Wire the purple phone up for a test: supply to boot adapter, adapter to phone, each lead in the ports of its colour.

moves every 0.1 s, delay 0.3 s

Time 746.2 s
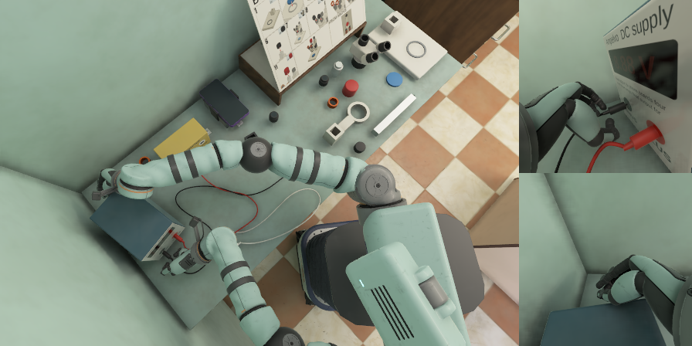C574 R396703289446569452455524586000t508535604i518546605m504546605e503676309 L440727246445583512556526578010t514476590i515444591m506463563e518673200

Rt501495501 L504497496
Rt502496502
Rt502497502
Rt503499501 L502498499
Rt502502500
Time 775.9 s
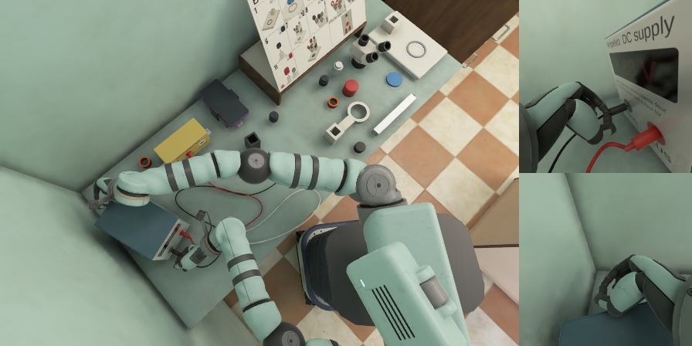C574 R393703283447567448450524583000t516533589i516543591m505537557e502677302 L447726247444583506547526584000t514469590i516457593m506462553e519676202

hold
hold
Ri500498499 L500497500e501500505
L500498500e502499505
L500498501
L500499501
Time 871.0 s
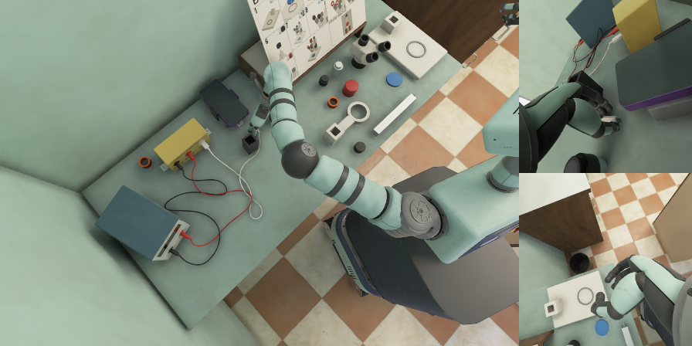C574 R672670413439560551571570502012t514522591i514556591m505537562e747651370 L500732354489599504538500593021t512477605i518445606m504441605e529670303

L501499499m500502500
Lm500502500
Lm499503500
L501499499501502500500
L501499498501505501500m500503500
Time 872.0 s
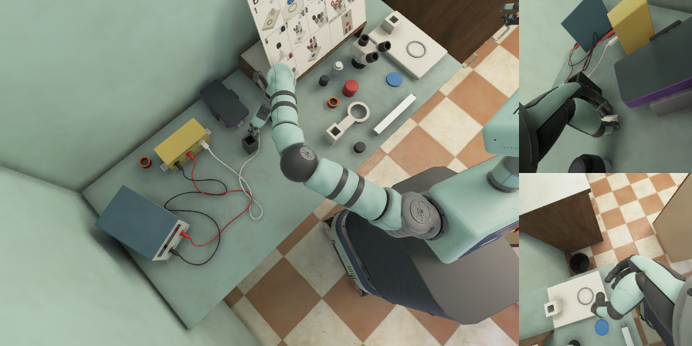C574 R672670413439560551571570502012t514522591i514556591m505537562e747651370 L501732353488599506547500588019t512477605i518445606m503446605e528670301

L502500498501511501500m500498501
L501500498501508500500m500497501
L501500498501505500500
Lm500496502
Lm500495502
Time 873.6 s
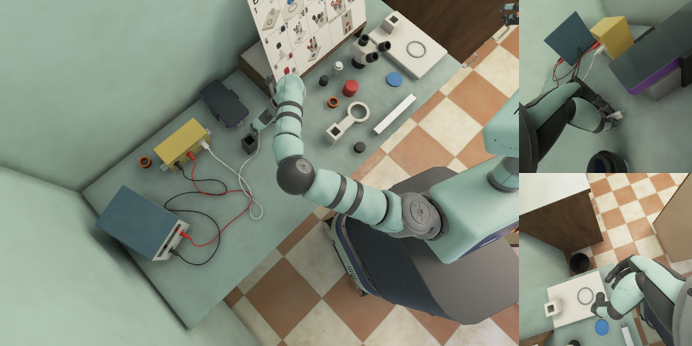C574 R672670413439560551571570502012t514522591i514556591m505537562e747651370 L502732352487598512568500573005t512470605i518453606m504451606e525668293

Lt502481493i499511495m500504498
Lt502483493
hold
hold
L500490499
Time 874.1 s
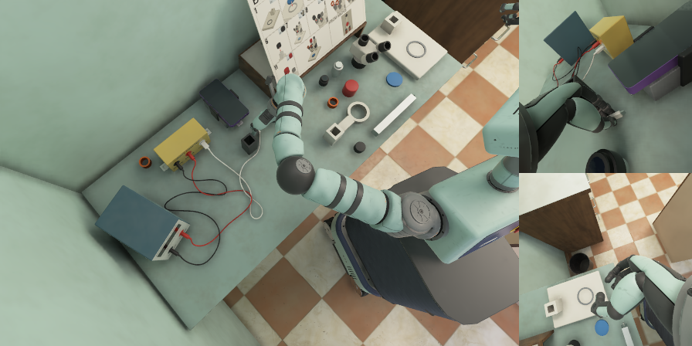C574 R672670413439560551571570502012t514522591i514556591m505537562e747651370 L502732353487598512568500573002t512468605i518455606m504452604e525668293

L500479499501500499500
L499466498505500495500t502489496i499508497m500503499
L498456497510499490500
L496453496515499484500
L494455495518499479500
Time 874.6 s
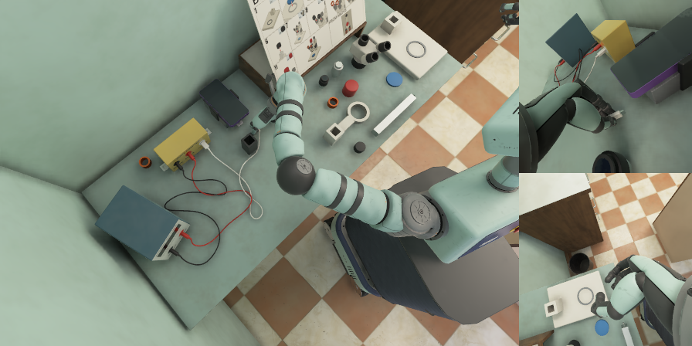C574 R672670413439560551571570502012t514522591i514556591m505537562e747651370 L502728353488598513568499573002t512468604i518455606m504452605e526666292

L493457495520499478500
L493459495520499478500t503487496i499510496m500504499
L493460495520499478500t503485494i499511495m500504498
L492464496521500478500t503483494i499512495m500505498
L489479495521500478500
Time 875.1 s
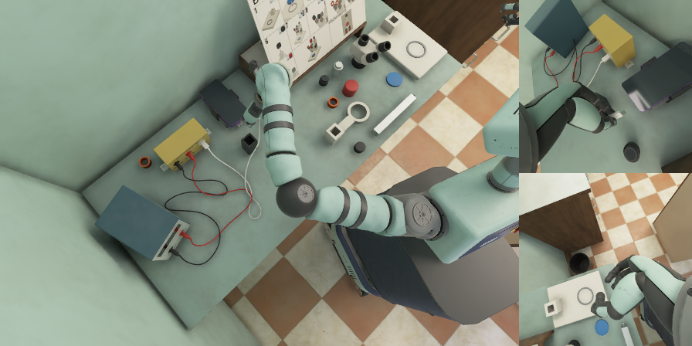C574 R672670413439560552571570502012t514522591i514556591m505537562e747651370 L501704352517590541560458568002t512468604i517455606m503452605e525661277

L487498493520499478500
L488520494520499478500
L492537496520500478500
L496547497519499479500
L498551497517498482500
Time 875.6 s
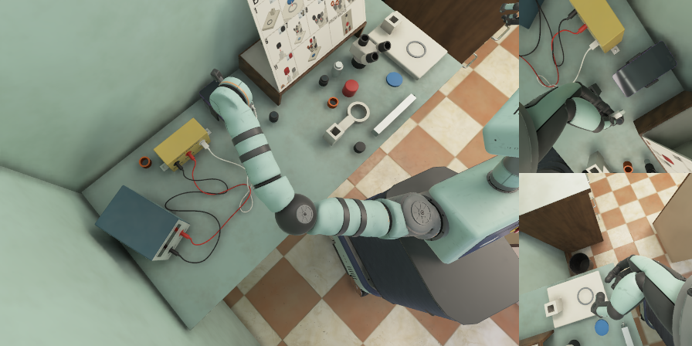C574 R672670413439560551571570502012t514522591i514556591m505537562e747651370 L496690350547553570532415543002t512468604i516455606m503453605e524663269

L499550497510499490500
L501546498503500497500
L502535499t502486495i501511496m500502499
L502522499t501488495i501510496
L502510499t501489496
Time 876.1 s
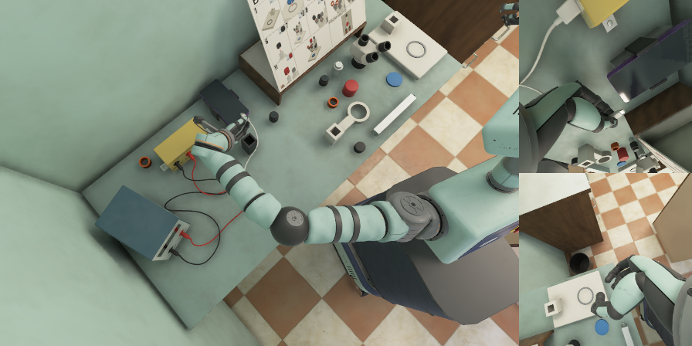C574 R672670413439560552571570502012t514522591i514556591m505537562e747651370 L493713349557512581501401513002t512468604i516455606m503453605e522673264

hold
Li499508497
hold
hold
L501498501
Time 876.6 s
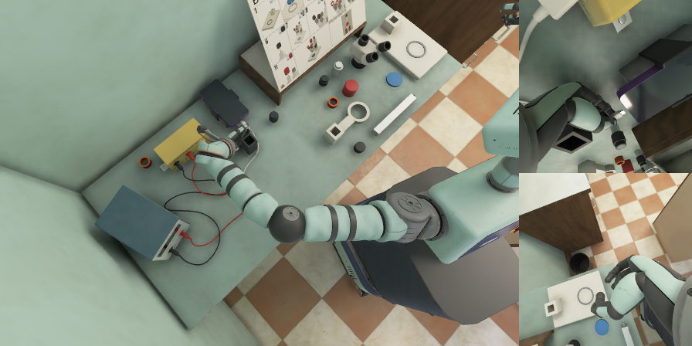C574 R672670413439560552571570502012t514522591i514556591m505537562e747651370 L493725349557511581501401513002t512469604i518455606m503452605e521677266

L500498502
L500498502
hold
L501498500
L501498500
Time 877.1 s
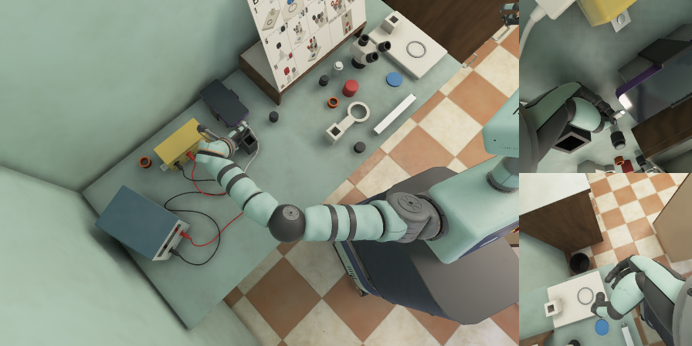C574 R672670413439560552571570502012t514522591i514556591m505537562e747651370 L493725350557511581501401513002t512468604i517455606m503452605e521677266

hold
hold
L501498500500501500500
L501498500500502500500
L500498501500502500500
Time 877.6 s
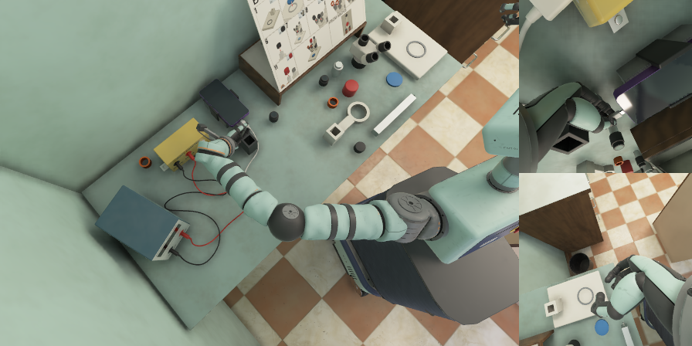C574 R672670413439560552571570502012t514522591i514556591m505537562e747651370 L492725350557511581501401513002t512468604i517455606m503452605e521677267

L500498502
L500498502
Lt503487495i500510496
L500498501t503485494i500511495m501504498
Lt503484494i499512495m501505498
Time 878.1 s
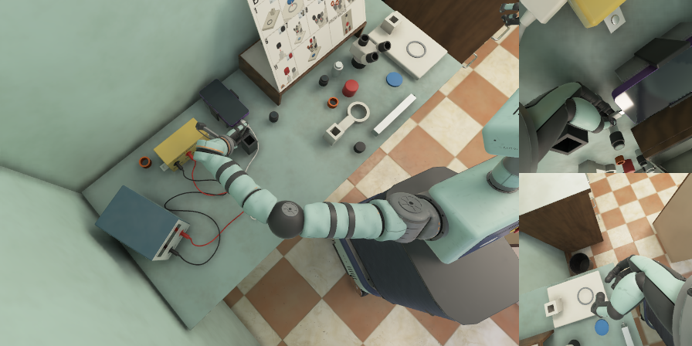C574 R672670413439560552571570502012t514522591i514556591m505537562e747651370 L492725351560511580501401514002t511468604i517455606m503452605e521678269

hold
Lt504485494
L500497500501500500500
L500497500502500501500
L500496500503500503500
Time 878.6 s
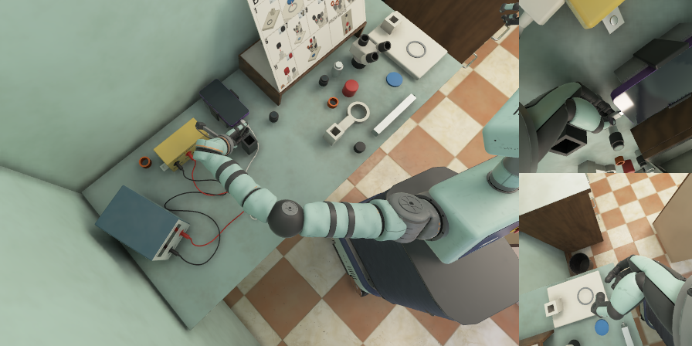C574 R672670413439560552571570502012t514522591i514556591m505537562e747651370 L492725351560511580501401514002t510467604i517455606m503451605e521678269

L500496500503500503500
L500496500503500503500
hold
hold
L501497501501499500500
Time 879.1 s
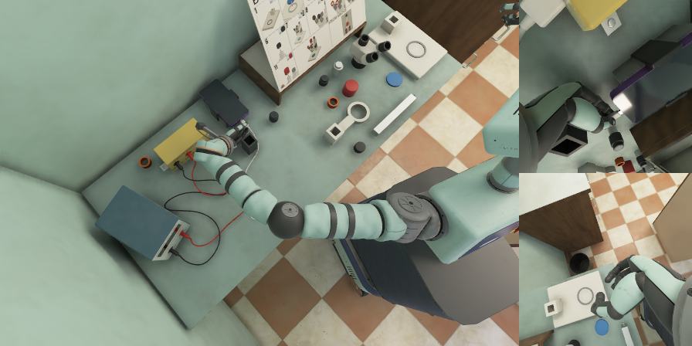C574 R672670413439560552571570502012t514522591i514556591m505537562e747651370 L492724351559511580504401510002t510467604i516454606m504452605e521678268

Lt505485494i501514494
L500497500
L500497500501500501500t505481492i499516492m500505497
L500497501504500504500t506471484i496523487m500510495
L499496501507500507500t508466479i495526484m500512494
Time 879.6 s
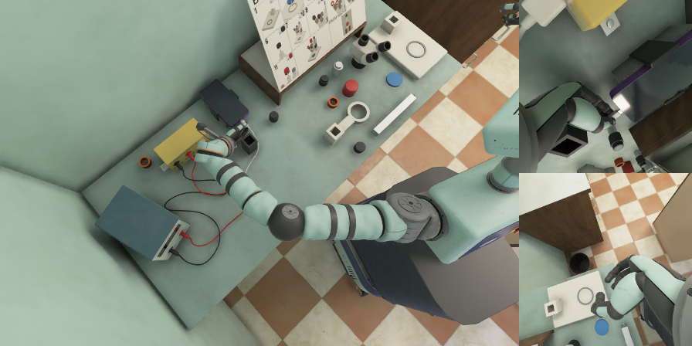C574 R672670413439560552571570502012t514522591i514556591m505537562e747651370 L492724351559510580505400509001t511467604i517454606m504452605e521678267

L498496502508500507500t508466479i496527484
L498496503508500506500m502511495
L497496505507499506500i498528483m503510495
L496495506506499506500
L495495506505500504500
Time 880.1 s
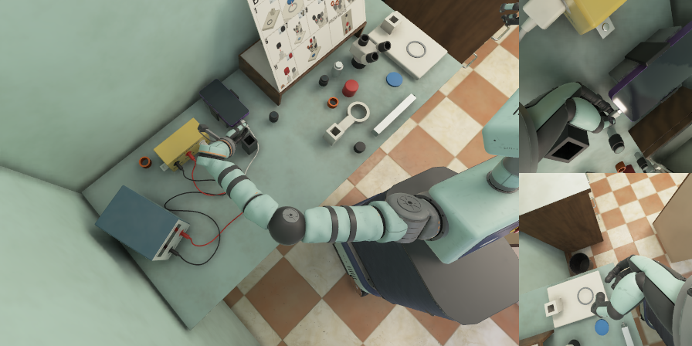C574 R672670413439560552571570502012t514522591i514556591m505537562e747651370 L491724351559508581512401501000t511466603i518454606m501453604e521677265

L495494507504500502500t508466479i498528484m501511494
hold
hold
hold
L499495503t505482492i499515494m500506497
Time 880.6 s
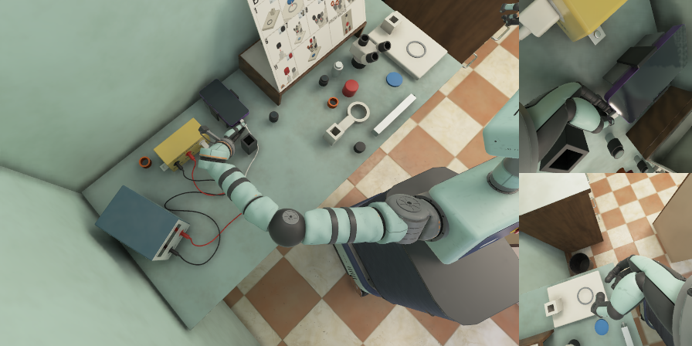C574 R672670413439560552571570502012t514522591i514556591m505537562e747651370 L490724353559506581520402493000t508466603i517453606m503453604e521678264

L500495502t501500500i499500500m500501500
L500495501t501501500i500499500m500499500
L501496500501499501500t501502500i500499500m500499500
Li500499499m500498499
Lt501502500i500498500m500497500
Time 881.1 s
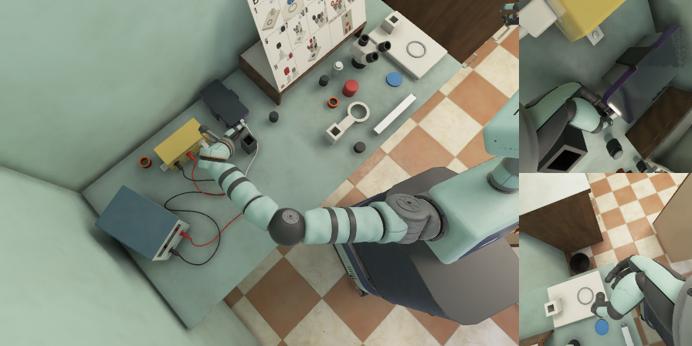C574 R672670413439560552571570502012t514522591i514556591m505537562e747651370 L490724353558506581520402492002t506466603i517452607m503451605e521678264

L501498500t503507501i500493499m500494500
Lt504507501i501494498
Lt504505501m500499500
Li501500500
L501497498
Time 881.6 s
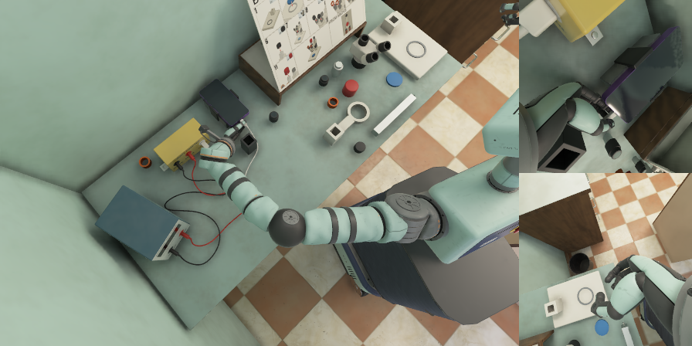C574 R672670413439560552571570502012t514522591i514556591m505537562e747651370 L490724353558505582521402492010t508470603i517448606m504447605e521677264

L500495491
L500491483t501500500i500501500
L505483477
L511477475
L512478479
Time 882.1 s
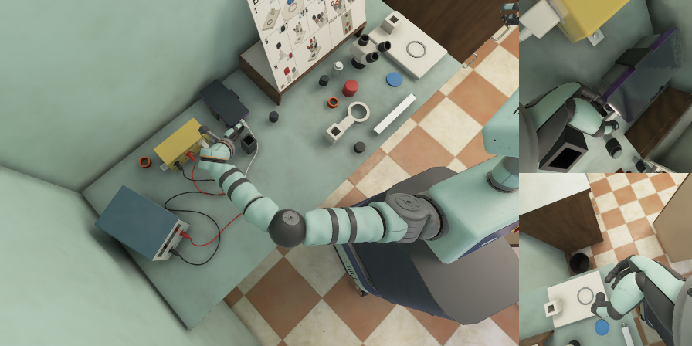C574 R672670413439560551571570502012t514522591i514556591m505537562e747651370 L489723352557505582521403492017t512475604i518445605m504446605e521677263

L510483486
L506490493
Li500501500
hold
hold
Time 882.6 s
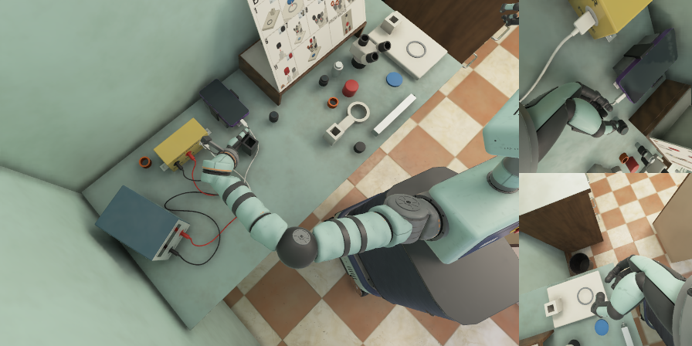C574 R672670413439560552571570502012t514522591i514556591m505537562e747651370 L494714341557506582521403492017t513475604i518445605m504446605e525668252

hold
L500498501
L499498502
L498497503
L497497504
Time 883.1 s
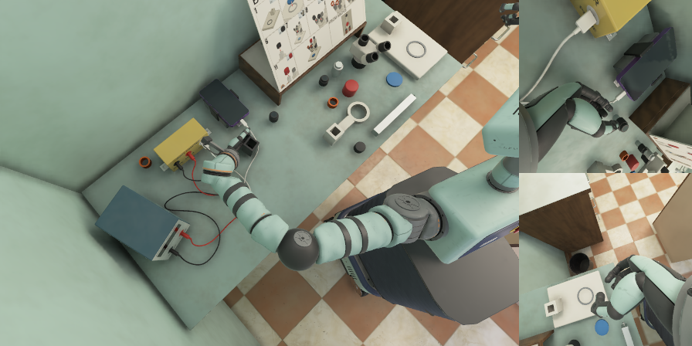C574 R672670413439560552571570502012t514522591i514556591m505537562e747651370 L494713341558505582521403492016t513475604i518446605m504446605e526668251

L497497504
L498495503
L499493502
L499490502
L499483501
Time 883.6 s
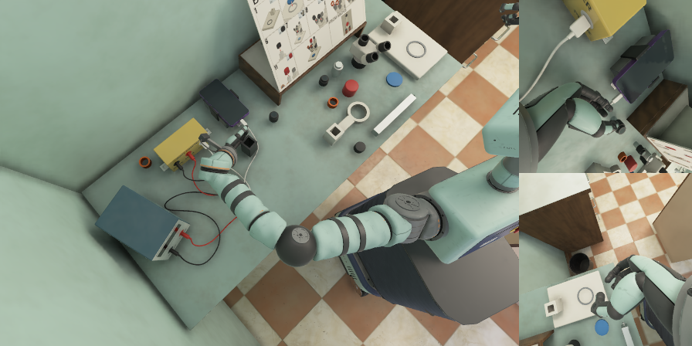C574 R672670413439560552571570502012t514522591i514556591m505537562e747651370 L492713343558505582521403492016t513475604i518446605m504446605e525669253

L501478500
L501476499
L501477499
L501485499
hold
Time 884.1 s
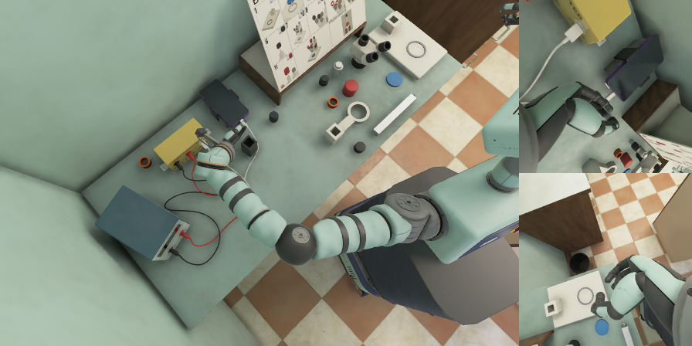C574 R672670413439560552571570502012t514522591i514556591m505537562e747651370 L491707344558505582521403492016t513475604i518446605m504446605e525669254

L501498500
hold
L501497498t500503500i500497500m500497500
L498493493t500509500i500491500m500491500
L495488487t500513500i500487500m500487500
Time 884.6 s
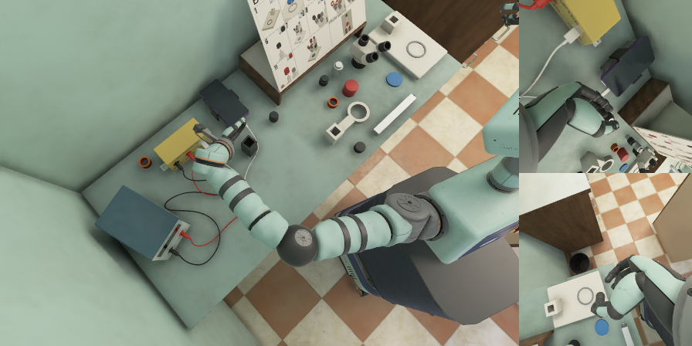C574 R672670413439560552571570502012t514522591i514556591m505537562e747651370 L491701344558505582521403492016t513475604i518446605m504446605e525668253

L494478480
L495468476
L498463476
L501462479
L502470485
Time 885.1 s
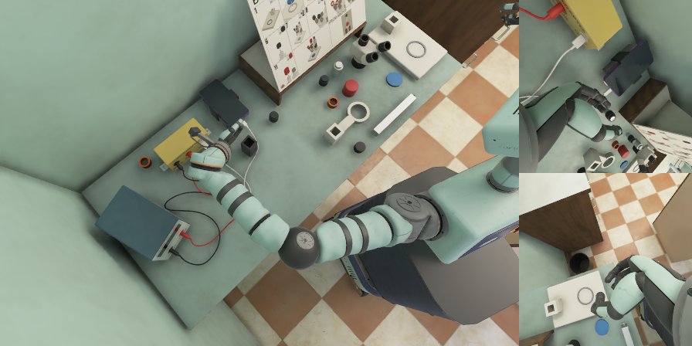C574 R672670413439560551571570502012t514522591i514556591m505537562e747651370 L489696338557505582521403492039t512486604i518434605m503434605e526666251

L502480491
L502489496
hold
L501498499
hold
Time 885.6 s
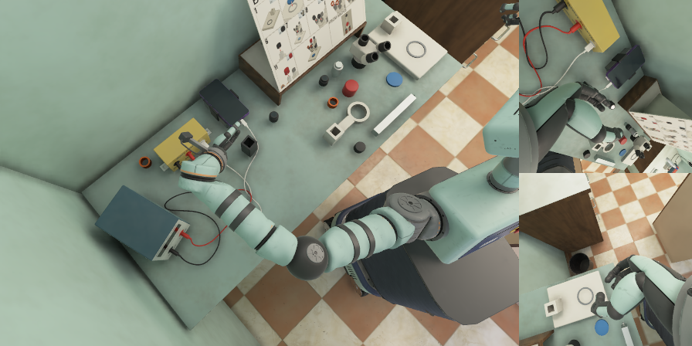C574 R672670413439560552571570502012t514522591i514556591m505537562e747651370 L488680329557506582521403492043t512489604i518433605m503433605e529662247

hold
hold
hold
hold
hold
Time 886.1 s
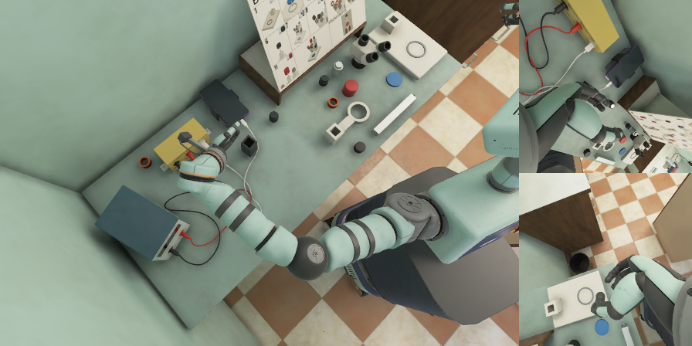C574 R672670413439560552571570502012t514522591i514556591m505537562e747651370 L488679329558505582521403492043t512489604i518433605m503433605e529662247

hold
hold
hold
hold
hold
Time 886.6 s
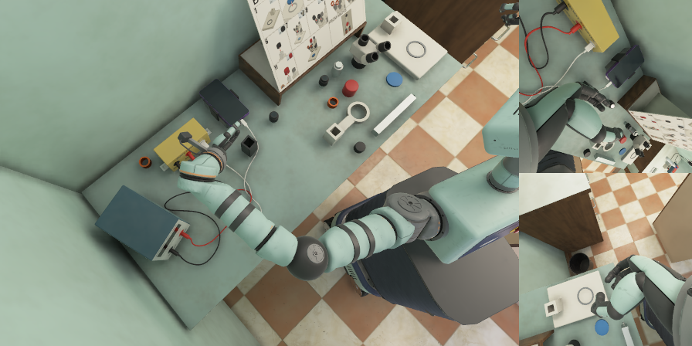C574 R672670413439560552571570502012t514522591i514556591m505537562e747651370 L488679329558505582521403492043t512489604i518433605m503433605e529662247

done
